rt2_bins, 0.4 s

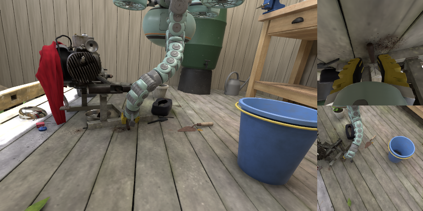R 319 -205 57, -56 -14 -82, 26 -96 -2, 33. Camera 1155 -158 403, -95 12 -29, 9 99 9

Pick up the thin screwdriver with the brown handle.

0 128 127 128 128 128 128 162
